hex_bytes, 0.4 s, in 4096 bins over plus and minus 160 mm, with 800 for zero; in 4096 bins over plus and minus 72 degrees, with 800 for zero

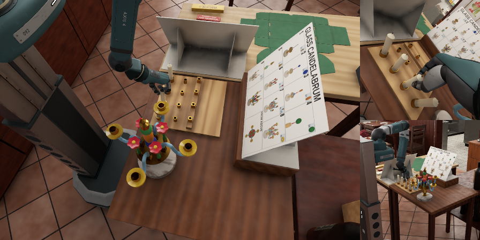R -107 691 555, 0 100 0, 99 0 13, 6, tips 15 33 124, 15 64 125, 6 43 74. Base. Camera 799, -4 86 52, 100 5 0

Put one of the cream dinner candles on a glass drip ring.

800802737800800800FFF8018217F98067D77FF8018027D0800800800
